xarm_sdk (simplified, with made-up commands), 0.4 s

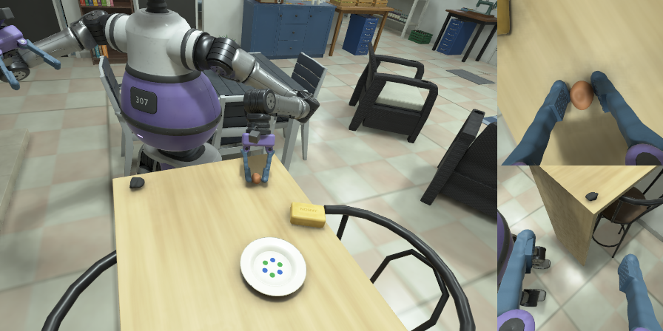R 448 -81 227, -3 78 -63, 98 -12 -18, 100. L 316 507 24, 46 24 -85, 47 -88 0, 28. Camera 920 694 552, -74 -26 -61, -40 91 9
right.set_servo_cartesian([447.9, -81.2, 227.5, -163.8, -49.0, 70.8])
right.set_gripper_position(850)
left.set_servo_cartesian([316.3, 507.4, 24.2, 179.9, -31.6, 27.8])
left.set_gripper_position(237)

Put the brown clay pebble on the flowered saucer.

right.set_servo_cartesian([448.0, -81.2, 227.5, -163.8, -49.0, 70.8])
left.set_servo_cartesian([327.2, 512.7, 53.4, 179.9, -31.6, 27.2])
left.set_gripper_position(132)
